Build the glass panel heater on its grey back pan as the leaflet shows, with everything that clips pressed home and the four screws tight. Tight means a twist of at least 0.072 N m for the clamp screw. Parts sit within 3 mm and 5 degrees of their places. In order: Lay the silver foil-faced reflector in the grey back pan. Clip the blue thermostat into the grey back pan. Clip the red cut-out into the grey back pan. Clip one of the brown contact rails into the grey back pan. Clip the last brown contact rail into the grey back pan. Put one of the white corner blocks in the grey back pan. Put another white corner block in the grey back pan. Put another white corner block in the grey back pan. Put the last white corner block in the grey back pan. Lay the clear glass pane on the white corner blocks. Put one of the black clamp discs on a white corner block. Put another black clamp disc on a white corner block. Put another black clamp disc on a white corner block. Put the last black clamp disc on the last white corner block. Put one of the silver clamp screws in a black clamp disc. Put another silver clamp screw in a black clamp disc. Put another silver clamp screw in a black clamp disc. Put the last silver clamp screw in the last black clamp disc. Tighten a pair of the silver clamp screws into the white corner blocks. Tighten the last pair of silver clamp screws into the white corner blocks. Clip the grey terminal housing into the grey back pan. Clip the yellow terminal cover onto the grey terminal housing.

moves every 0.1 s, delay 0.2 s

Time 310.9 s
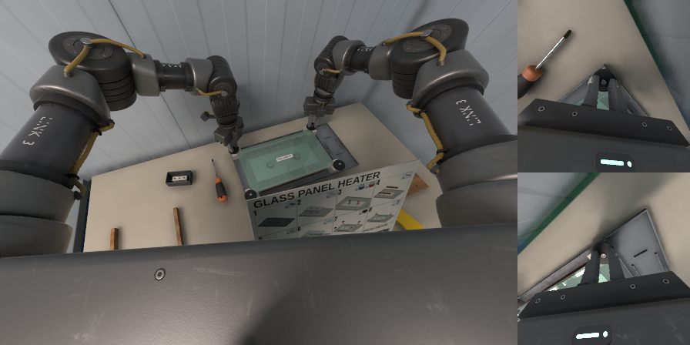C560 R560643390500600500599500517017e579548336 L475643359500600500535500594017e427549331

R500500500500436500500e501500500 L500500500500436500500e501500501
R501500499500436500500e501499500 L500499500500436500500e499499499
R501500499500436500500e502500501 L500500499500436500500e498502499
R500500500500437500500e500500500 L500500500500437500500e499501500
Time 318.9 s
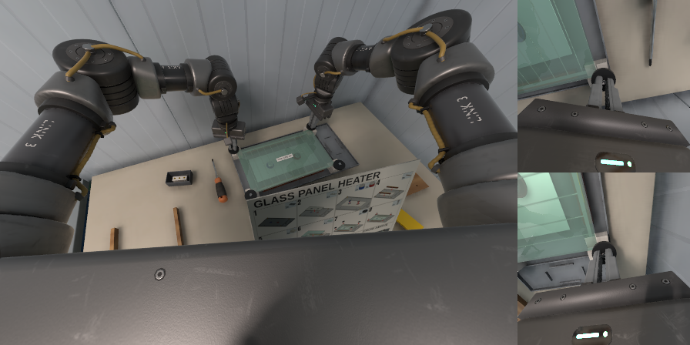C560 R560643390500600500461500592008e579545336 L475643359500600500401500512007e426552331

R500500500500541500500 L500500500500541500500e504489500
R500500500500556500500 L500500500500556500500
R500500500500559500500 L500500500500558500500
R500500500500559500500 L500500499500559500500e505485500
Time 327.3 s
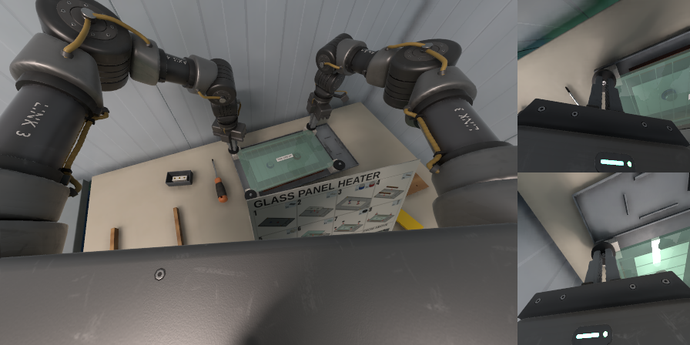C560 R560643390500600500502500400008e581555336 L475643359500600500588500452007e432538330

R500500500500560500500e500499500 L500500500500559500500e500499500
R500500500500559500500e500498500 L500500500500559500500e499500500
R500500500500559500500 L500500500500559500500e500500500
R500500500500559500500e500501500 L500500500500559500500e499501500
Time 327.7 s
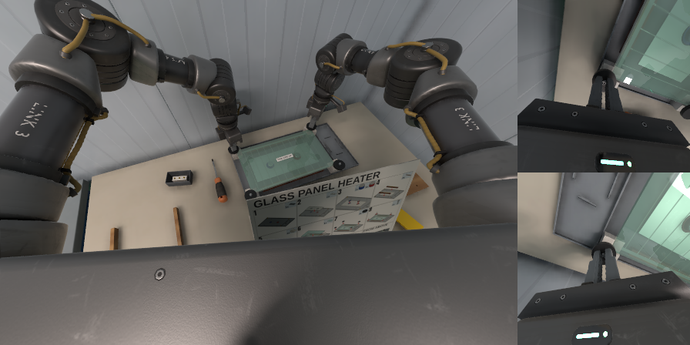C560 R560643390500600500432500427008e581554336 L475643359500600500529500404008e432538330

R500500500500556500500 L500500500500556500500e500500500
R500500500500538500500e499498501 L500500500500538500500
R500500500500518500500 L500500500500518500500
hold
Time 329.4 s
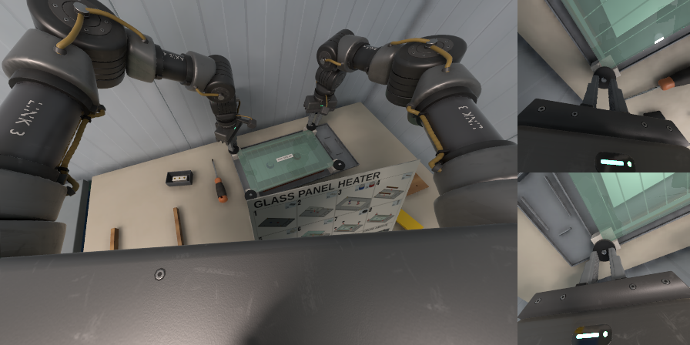C560 R560640389500600500401500489019e582552336 L475640359500600500459500409019e432535330

R503497492500479500500e512489498 L503496492500480500500
R504499490500472501500 L504499488500473500500
R505500488500466500500 L505500485500467500500
R504500487500463500500 L506500484500463500500
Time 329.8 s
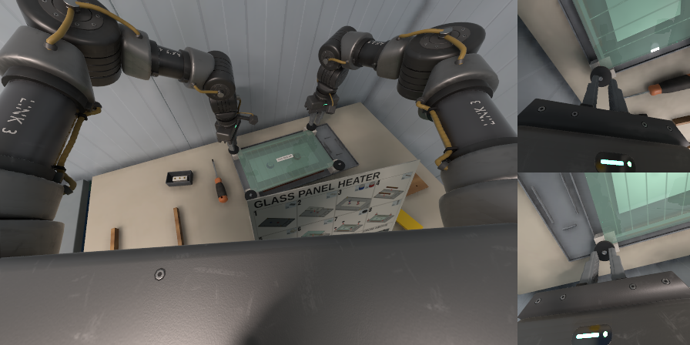C560 R561638387500600500407500464019e586547335 L476638356500600500482500402019e431536330

R505500487500461500500 L506500483500461500500
R505500487500460500500 L506500483500461500500
R506500486500460500500 L506500483500460500500
R505499486500460500500e509487496 L506500483500460500500
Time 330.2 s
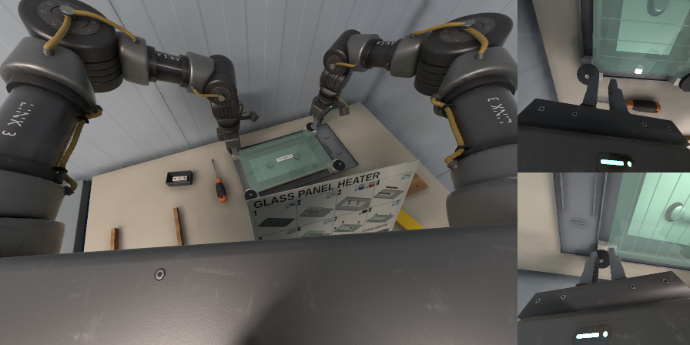C560 R563638382500600500436500423019e591544333 L478638350500600500531500405019e428539330

R505500486499460500500 L506500483500460500500
R504499487500460500500e510494496 L506500483500461500500
R505500486500461500500 L506500483500461500500
R505500487500461500500 L507500483500461500500e505500500
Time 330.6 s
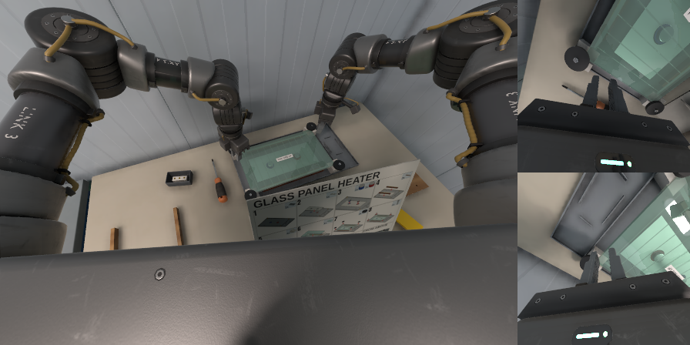C560 R565638377500600500483500401019e595540331 L480638344500600501575500433019e427543330

R506500486500461500500e512498495 L507500483500461500500e507496500
R505499487500460500500e512498495 L506500483500461500500e507498500
R505499486500460500500 L506499483500460500500e502502501
R504500486500460500500e510497495 L506500483499461500500e506498501
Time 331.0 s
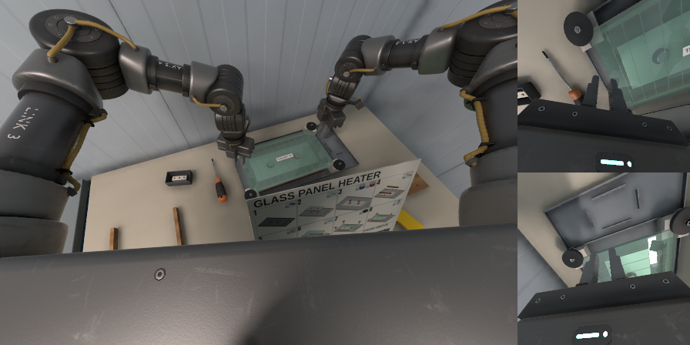C560 R567638372500600500535500406019e600539329 L483637337500600501598501479019e428542330

R504500487500461500500e512500495 L506500484499461500500e507497500
R505500487500460500500 L506500483500460500500e507500500
R506500487500460500500 L507500483500460500500
R505499486500460500500e510497495 L506500483500460500500e506501500
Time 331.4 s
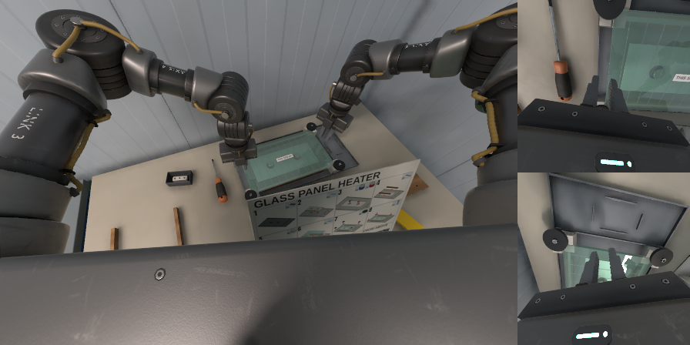C560 R568638367500600500577500437019e604538327 L485638331500600500595500530019e431542330

R505499486500461500500e511500495 L505500483500461500500e508495500
R505500486500460500500e511500495 L506500483500460500500e508496500
R505501486500460500500e509498495 L506500483500460500500e507503500
R505500487500460500500e511501494 L507500483500460500500e506505501
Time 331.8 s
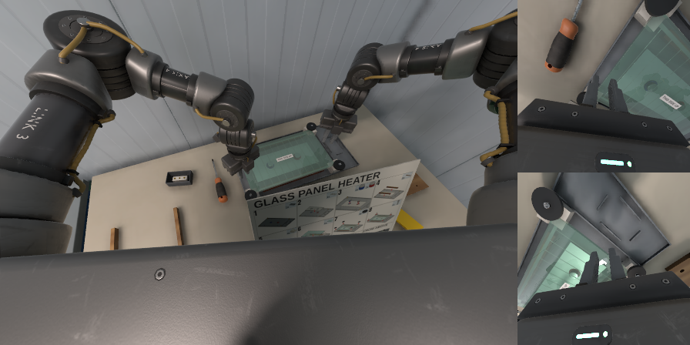C560 R570638361500600500599500484019e609537325 L487638324500600500568500574019e434542331

R505500486500460500500e511502494 L506500483500460500500e510496500
R505499486499460500500 L506500483499461500500e512494499
R505500486500460500500e510500494 L506500483499461500500e509498500
R505500487500460500500e511503494 L506500483500461500500e508505500
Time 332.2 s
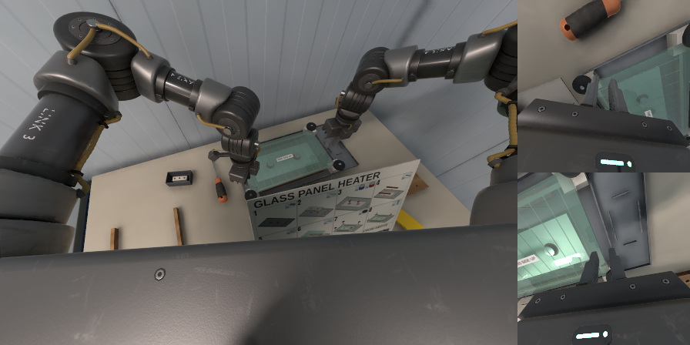C560 R572638356500600500593500536019e612537323 L490638318500600500522500598019e437542330

R505500487500460500500e511502494 L506499484500462500500e507506500
R505500487500460500500 L505500485500466500500e508505500
R505500486500460500500 L505500487500470500500e511495499
R504499486500461500500e511503493 L504500489500476500500e510490499
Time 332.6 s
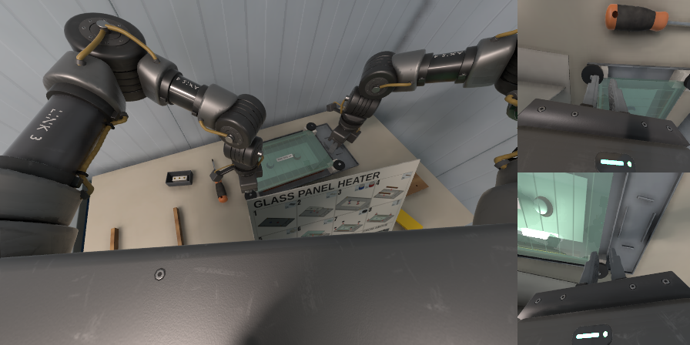C560 R574638351500600500562500578019e616537320 L492638312500600500473500596019e440544330

R505499486500461500500e511505493 L503500492500481500500e508492499
R505500487500460500500 L502500495500487500500
R505500487500460500500 L501500497500492500500
R504500487500461500500e510502493 L500500498
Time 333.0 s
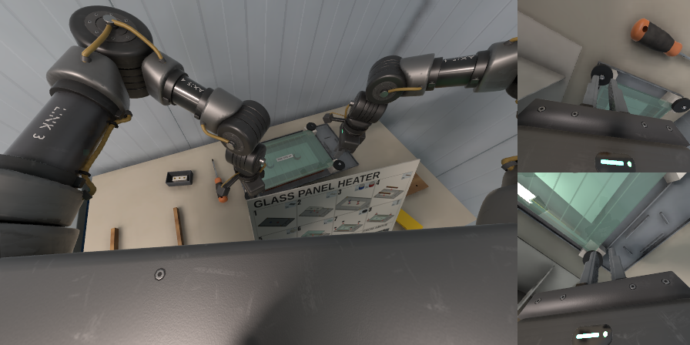C560 R576638346500600500515500599019e620538318 L493638309500600500448500585019e443541330

R504500487500462500500e510506493
R504500488499465500500e509505494
R504500490500469500500
R503500492500475500500
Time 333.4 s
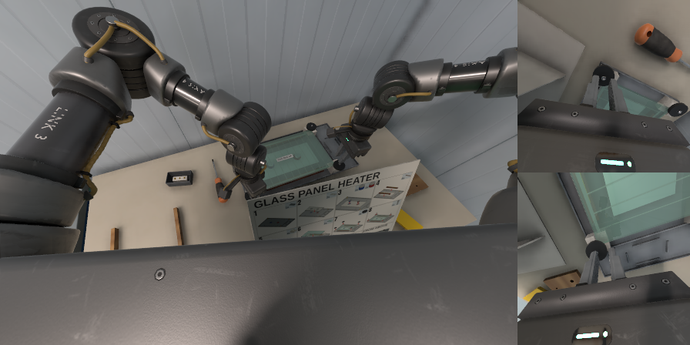C560 R577638341500600500465500594019e624539315 L493638308500600500445500584019e444542330

R502500493500481500500
R501500495500487500500
R501500497500493500500
R501500499500497500500
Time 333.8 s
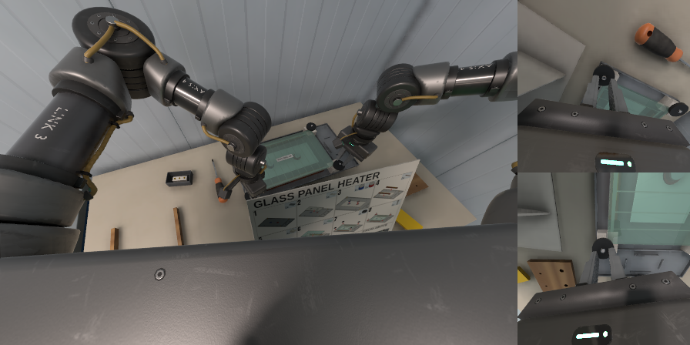C560 R578638338500600500441500580019e625539314 L493638308500600500446500584019e444542330

hold
hold
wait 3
R500501500500497500500 L500501500500497500500
R499503500500495500500 L500503500500495500500
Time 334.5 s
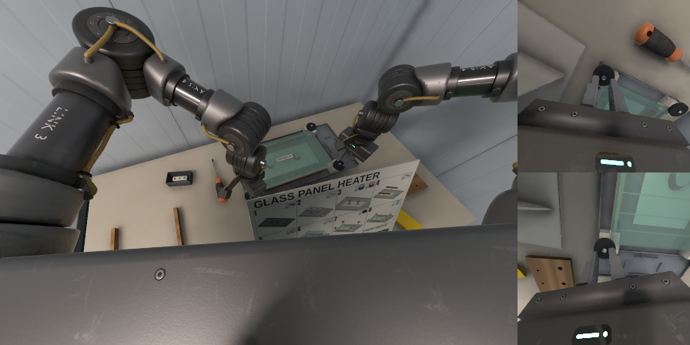C560 R579638338500600500438500579019e626539313 L493638308500600500446500584019e444542330

R499505501500493499500 L500506500500493500500
R500507501500493499500 L500507500500493500500
R500508501 L500508500
R500508500500498500500 L500508500
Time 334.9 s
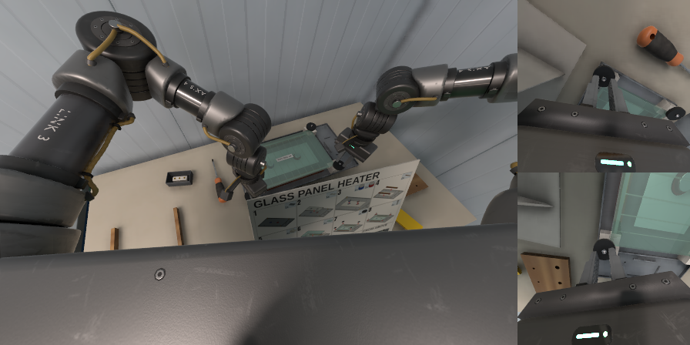C560 R578640339500600500432500574019e625540314 L493640308500600500439500579019e444544330

R500507500 L500508500
R500506499 L499506500
L499504500
hold
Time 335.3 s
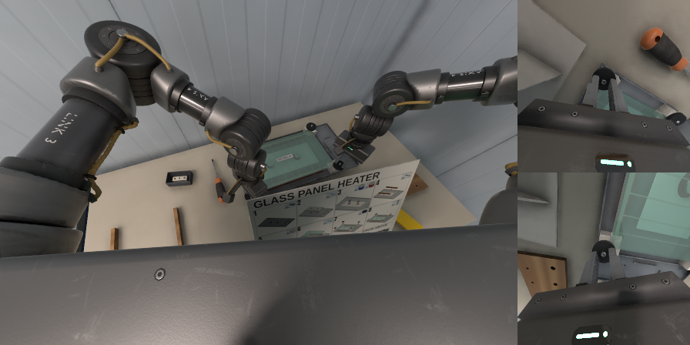C560 R578643339500600500431500572019e624542315 L493643308500600500438500578019e444546330

R500500500
R500500500500500500481 L500500499500500500481
hold
hold
hold
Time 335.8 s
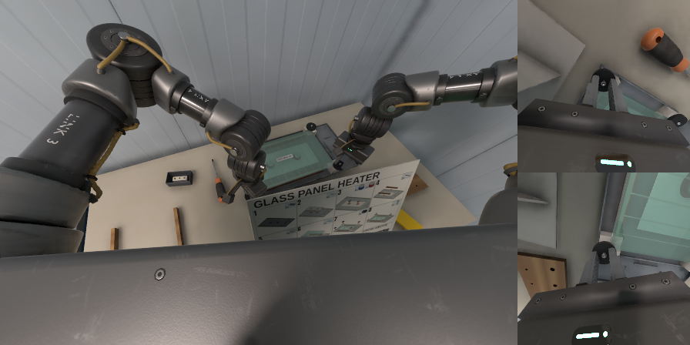C560 R578643339500600500431500572014e624542315 L493643308500600500438500578013e444547330

hold
hold
hold
hold
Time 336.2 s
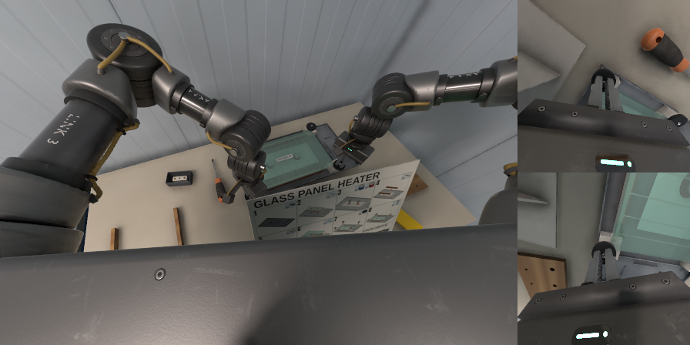C560 R578643339500600500431500572007e624542315 L493643308500600500438500578007e444547330

R500500500500521500500 L500500500500521500500
R500500500500543500500 L500500500500542500500
R500500500500557500500e501503499 L500500500500557500500e503491500
R500500500500558500500 L500499500500558500500
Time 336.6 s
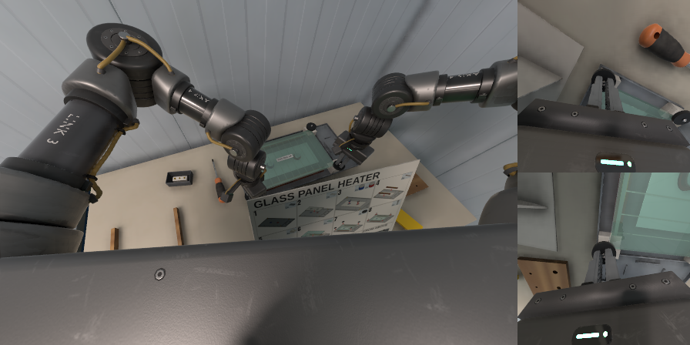C560 R578643339500600500451500587007e625543315 L493643308500600500459500591007e444546330

R500500500500559500500 L500499500500559500500
R500500500500559500500 L500499500500559500500e504491499
R500500500500559500500 L500499500500559500500
R500500500500559500500e502502499 L500499500500559500500
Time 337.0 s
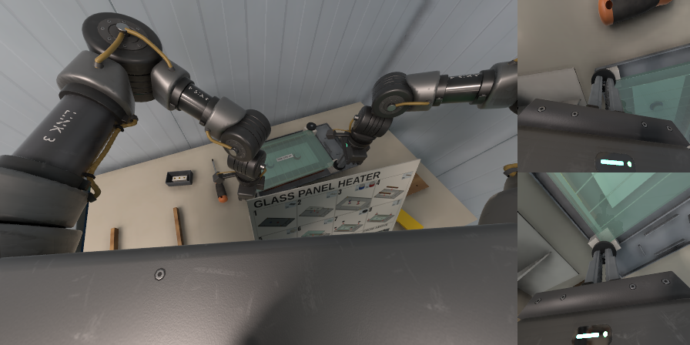C560 R578643338500600500526500597007e625544314 L493643308500600500534500594007e445543330

R500500500500559500500 L500499500500559500500
R500500500500559500500 L500499500500559500500e506490498
R500500500500559500500 L500499500500559500500
R500500500500559500500 L500499500500559500500
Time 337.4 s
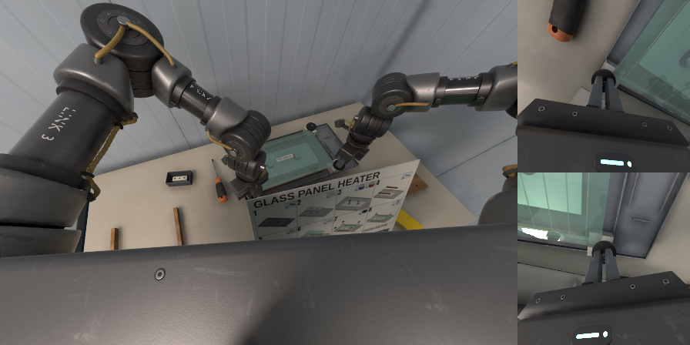C560 R578643338500600500586500551007e626546314 L493643308500600500590500543007e447540329

R500500500500558500500 L500499500500559500500
R500500500500558500500e501502499 L500499500500559500500e507490497
R500500500500558500500 L500499500500558500500
R500500500500559500500 L500499500500558500500
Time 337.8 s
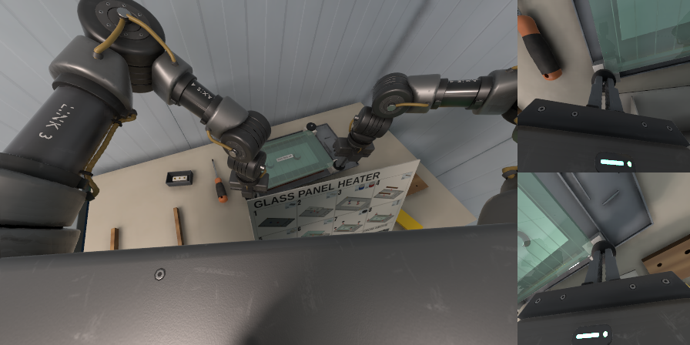C560 R578643338500600500597500476007e627548313 L493643308500600500595500468007e449537329

R500500500500559500500 L500499500500559500500
R500499500500559500500 L500499500501560500500
R501499500500559500500e501502501 L500499500500560500500
R501499500500560500500 L500499500500559500500e497502501
